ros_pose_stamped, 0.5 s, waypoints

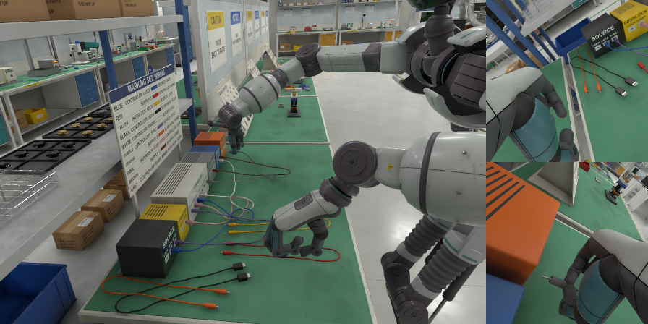R 770 -437 42, 0 0 -100, -16 -99 0, 0, tips 24 47 133, 28 67 135, 9 56 78. L 488 493 184, 1 1 -100, -99 -17 -1, 10, tips 24 -37 133, 26 -80 136, 8 -54 93. Base. Camera 491 1092 675, 15 -90 -40, -99 -14 -5
right_pose: {position: {x: 0.7702, y: -0.4371, z: 0.0420}, orientation: {x: -0.997, y: 0.081, z: 0.001, w: 0.001}}
right_gripper: {position: 0.0000}
right_thumb: {thumb_x: 0.0238, thumb_y: 0.0475, thumb_z: 0.1327}
right_index: {index_x: 0.0276, index_y: 0.0668, index_z: 0.1351}
right_middle: {middle_x: 0.0090, middle_y: 0.0556, middle_z: 0.0783}
left_pose: {position: {x: 0.4876, y: 0.4931, z: 0.1836}, orientation: {x: -0.763, y: 0.646, z: 0.001, w: 0.007}}
left_gripper: {position: 0.0100}
left_thumb: {thumb_x: 0.0243, thumb_y: -0.0368, thumb_z: 0.1334}
left_index: {index_x: 0.0258, index_y: -0.0803, index_z: 0.1355}
left_middle: {middle_x: 0.0083, middle_y: -0.0540, middle_z: 0.0928}
base: {forward: 0.0000, left: 0.0000, turn_left: 0.000}

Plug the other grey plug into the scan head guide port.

right_pose: {position: {x: 0.7913, y: -0.4372, z: 0.0420}, orientation: {x: -0.997, y: 0.077, z: 0.005, w: -0.002}}
right_thumb: {thumb_x: 0.0251, thumb_y: 0.0553, thumb_z: 0.1288}
right_index: {index_x: 0.0289, index_y: 0.0598, index_z: 0.1308}
right_middle: {middle_x: 0.0090, middle_y: 0.0557, middle_z: 0.0782}
left_pose: {position: {x: 0.4877, y: 0.4932, z: 0.1835}, orientation: {x: -0.763, y: 0.646, z: 0.001, w: 0.007}}
left_gripper: {position: 0.0102}
left_thumb: {thumb_x: 0.0241, thumb_y: -0.0373, thumb_z: 0.1332}
left_index: {index_x: 0.0256, index_y: -0.0800, index_z: 0.1355}
left_middle: {middle_x: 0.0080, middle_y: -0.0543, middle_z: 0.0926}
base: {forward: 0.0000, left: -0.0001, turn_left: 0.000}
